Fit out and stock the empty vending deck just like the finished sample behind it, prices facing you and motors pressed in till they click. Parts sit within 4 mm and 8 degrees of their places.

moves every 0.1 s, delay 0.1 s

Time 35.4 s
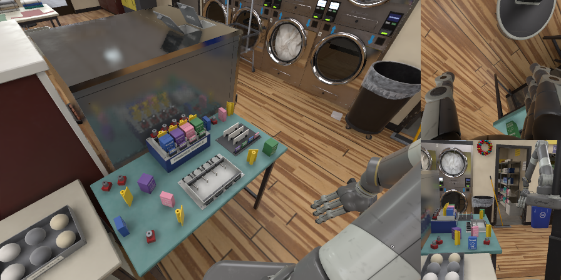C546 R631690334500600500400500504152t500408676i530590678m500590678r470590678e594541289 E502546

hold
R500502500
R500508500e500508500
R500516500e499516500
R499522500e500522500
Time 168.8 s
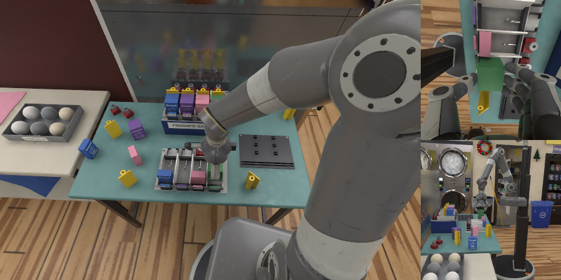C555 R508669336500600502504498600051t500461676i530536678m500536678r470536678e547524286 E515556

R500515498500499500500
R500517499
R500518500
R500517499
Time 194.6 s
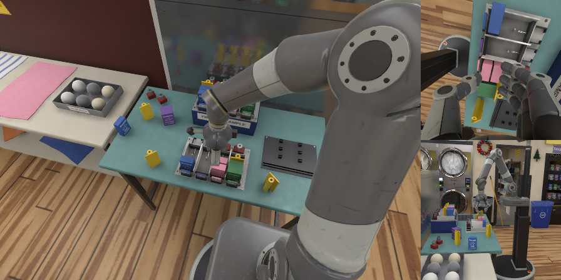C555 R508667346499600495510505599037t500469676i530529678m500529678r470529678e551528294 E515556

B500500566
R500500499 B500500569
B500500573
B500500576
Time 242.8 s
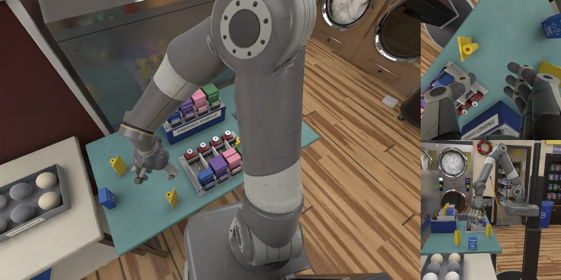C555 R452671328497600500403497525064t500455676i530543678m500543678r470543678e517528312 E486556

R453500486501482502500e475515514
R453500485501482502500
R453499485500482501500
R453499486500482501500
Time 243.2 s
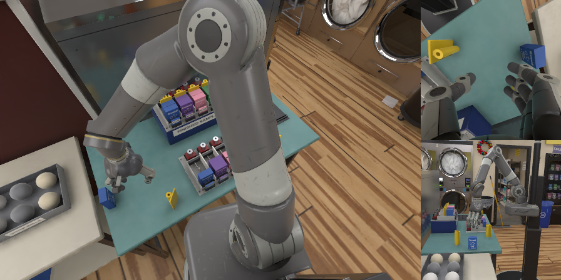C555 R431671321496600500400496497064t500455676i530543678m500543678r470543678e506534319 E486556

R454500486500483501500
R458502487500484501500
R462503488500486501500
R470504491500489501500
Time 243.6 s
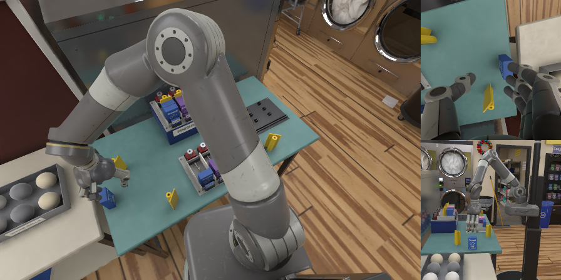C555 R411671315496600499404496471064t500455676i530543678m500543678r470543678e493543322 E486556

R478506493500492501500
R489509496500496501500
R497511499500498501500
R500508500
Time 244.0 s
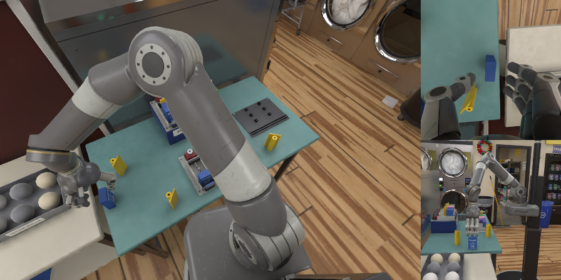C555 R401673312496600498409496460064t500455676i530543678m500543678r470543678e485549323 E486556

hold
hold
hold
R500501500t500508500i500492500m500492500r500492500
R500503500500501501500t500512500i500488500m500488500r500488500
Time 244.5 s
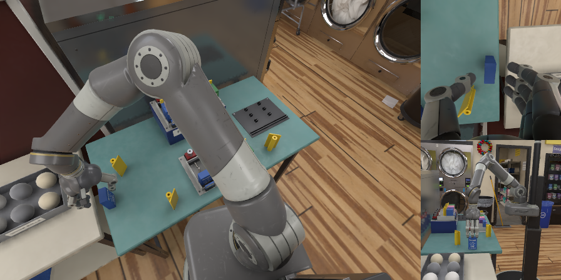C555 R400676312496600498409495459064t500455676i530543678m500543678r470543678e484550324 E486556

R501504500t500512500i500488500m500488500r500488500
R501506500500501500500t500512500i500488500m500488500r500488500
R500509500t500512500i500488500m500488500r500488500
R500512500t500502500i500499500m500499500r500499500
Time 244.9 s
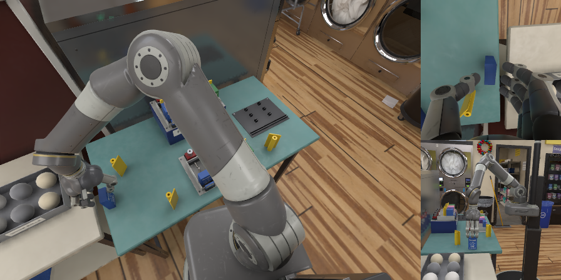C555 R401677312495600498409495460043t500465676i530532678m500532678r470532678e483551324 E486556

R501513500t500505498i500497499m500497499r500497499
R501511500t500504500i500496500m500496500r500496500
R500507500i500495500m500495500r500495500
R500503500i500496500m500496500r500496500
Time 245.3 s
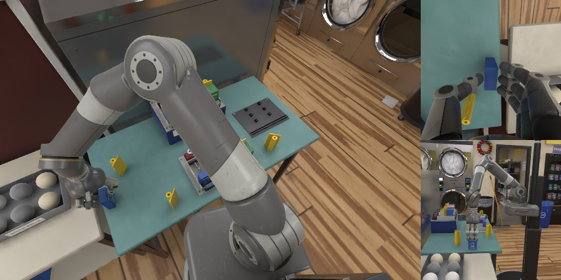C555 R401683312495600498408495460028t500473675i530525678m500525678r470525678e481553325 E486556

R500501500t500502499i500499499m500499499r500499499
Rt500508497i500497499m500497499r500497499
Rt500514495i500494498m500494498r500494498
Rt500514495i500493498m500493498r500493498
R500499500t500514495i500492498m500492498r500492498
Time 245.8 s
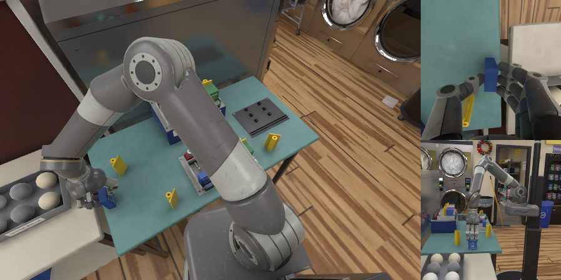C555 R400684312495600498409495460023t500476675i530522678m500522678r470522678e481554325 E486556

R500492500
R501484500e508493500
R506481502500503500500e512489499
R513483505501506500500e514486497
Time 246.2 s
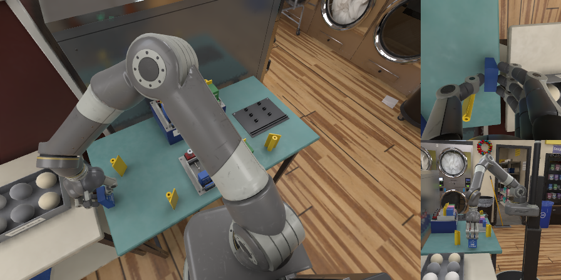C555 R401680312495600498408495460022t500476675i530522678m500522678r470522678e483552325 E486556

R522486508501510499500e518483496
R530488511500514498500
R536489514500517497500
R539490515500518497500
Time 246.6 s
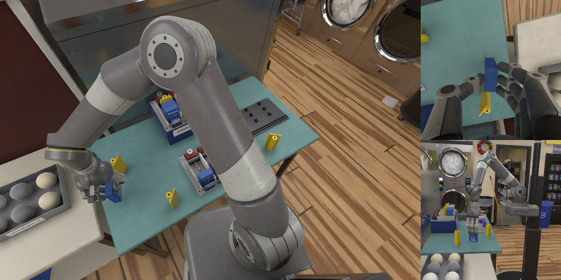C555 R412674316496600500403496477022t500476675i530522678m500522678r470522678e491545323 E486556

R539491515500518497500
R539491515500518496500
R539491515500518496500
R539491515499518497500
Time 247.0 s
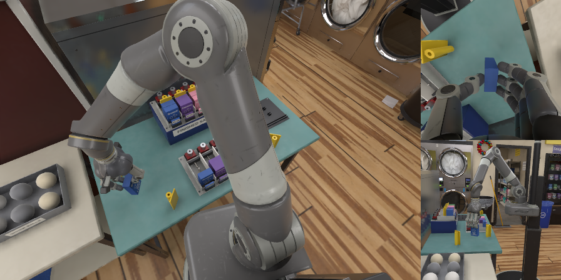C555 R429670323501600500400501505022t500476675i530522678m500522678r470522678e502536319 E486556

R539491515499518497500
R539491515499518497500
R539491515499518497500
R539491516499518497500
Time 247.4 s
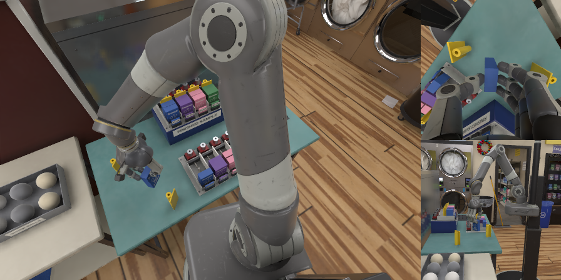C555 R444666328503600499404504529022t500476675i530522678m500522678r470522678e512530313 E486556

R539491516499518497500
R539491515498518497500
R539491515498518497500
R539491515498518497500
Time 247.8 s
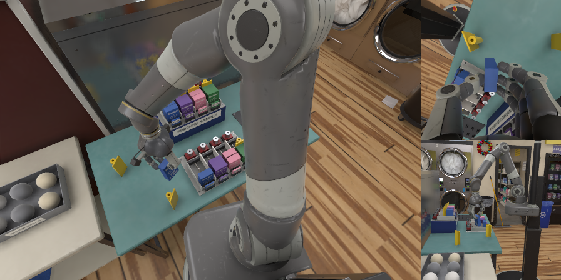C555 R464662336506600495418508557022t500476675i530522678m500522678r470522678e521525307 E486556

R539491515498518497500
R539492515498517497500
R536494514498516498500
R532496512498515498500
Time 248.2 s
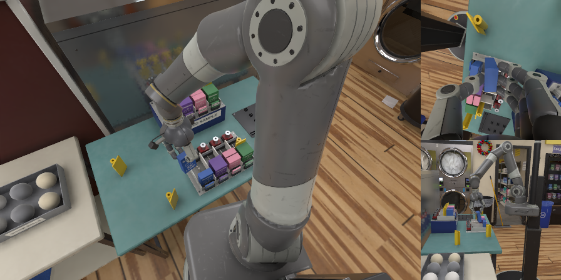C555 R479658342508599491435512575022t500476675i530522678m500522678r470522678e527522301 E486556

R525501510499511498500e509501502
R516506507499507499500
R508515504499504499500
R502521501
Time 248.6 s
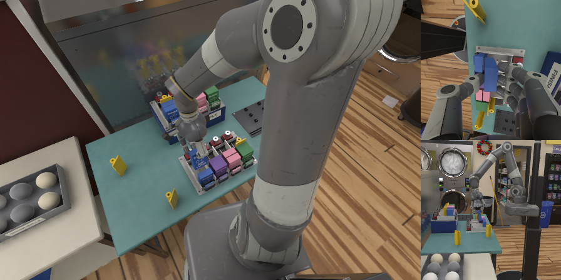C555 R490659346507599487450515585022t500476675i530522678m500522678r470522678e531521301 E486556

R500521500
R500515500
R500508499
R500503499
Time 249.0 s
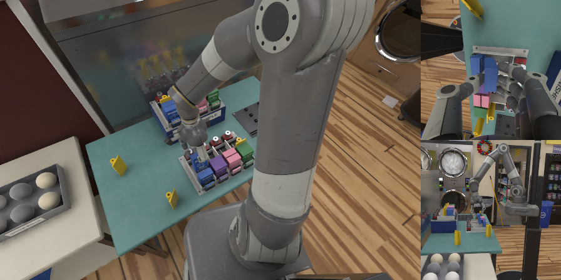C555 R490668346508599486450516585022t500476675i530522678m500522678r470522678e530525309 E486556

R500501500
hold
hold
hold
R500502499500499500500
